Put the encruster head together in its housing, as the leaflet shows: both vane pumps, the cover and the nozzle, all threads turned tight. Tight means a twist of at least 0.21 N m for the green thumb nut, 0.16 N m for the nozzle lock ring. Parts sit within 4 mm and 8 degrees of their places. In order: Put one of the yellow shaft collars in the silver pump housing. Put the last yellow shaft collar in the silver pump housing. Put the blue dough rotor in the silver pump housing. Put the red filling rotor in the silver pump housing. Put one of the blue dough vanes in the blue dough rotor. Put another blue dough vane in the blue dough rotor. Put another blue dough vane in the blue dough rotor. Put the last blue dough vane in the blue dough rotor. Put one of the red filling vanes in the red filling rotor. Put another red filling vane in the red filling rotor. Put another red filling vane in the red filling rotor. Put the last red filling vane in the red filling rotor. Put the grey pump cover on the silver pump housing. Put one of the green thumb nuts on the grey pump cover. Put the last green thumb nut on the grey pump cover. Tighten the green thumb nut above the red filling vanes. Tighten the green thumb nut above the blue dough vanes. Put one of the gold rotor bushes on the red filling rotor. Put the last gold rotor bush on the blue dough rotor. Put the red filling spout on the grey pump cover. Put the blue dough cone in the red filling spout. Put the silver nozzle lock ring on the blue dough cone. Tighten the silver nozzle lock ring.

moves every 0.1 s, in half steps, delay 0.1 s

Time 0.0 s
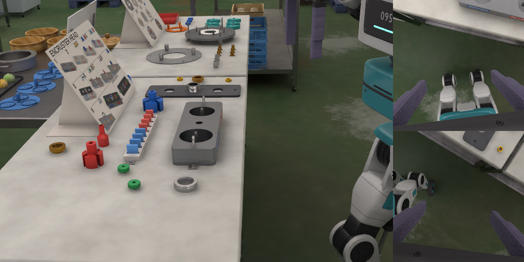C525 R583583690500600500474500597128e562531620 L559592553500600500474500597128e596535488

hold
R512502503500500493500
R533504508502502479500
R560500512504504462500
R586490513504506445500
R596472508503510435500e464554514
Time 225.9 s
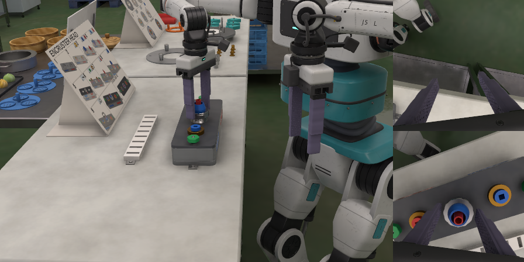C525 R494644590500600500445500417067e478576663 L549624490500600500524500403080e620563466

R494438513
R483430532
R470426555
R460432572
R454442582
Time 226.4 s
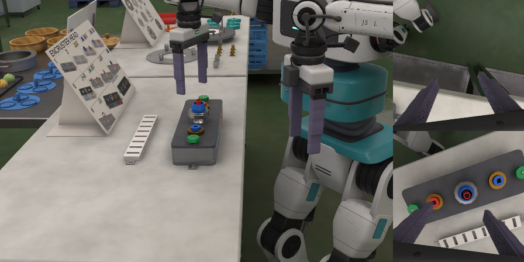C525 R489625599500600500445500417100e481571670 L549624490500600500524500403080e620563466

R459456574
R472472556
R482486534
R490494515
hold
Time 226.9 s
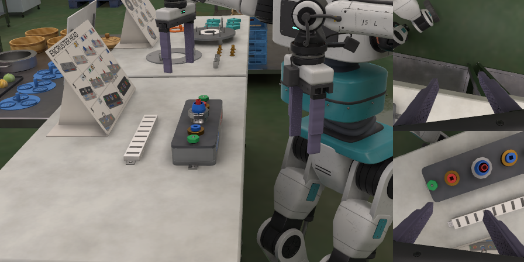C525 R481617614500600500445500417100e489572685 L549624490500600500524500403080e620563466

hold
hold
hold
hold
hold
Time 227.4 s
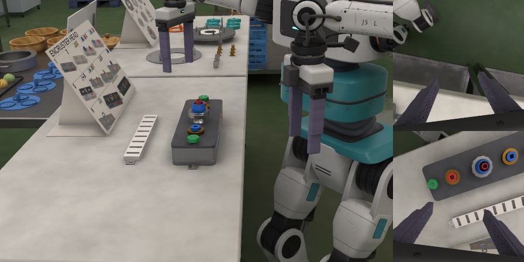C525 R481617614500600500445500417100e489572685 L549624490500600500524500403080e620563466

hold
hold
hold
hold
hold
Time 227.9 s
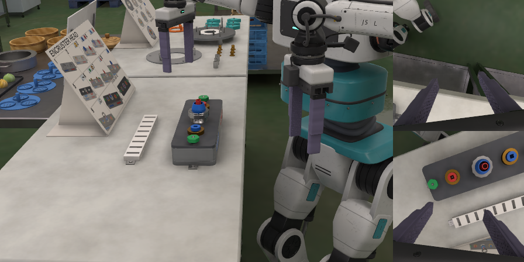C525 R481617614500600500445500417100e489572685 L549624490500600500524500403080e620563466

done
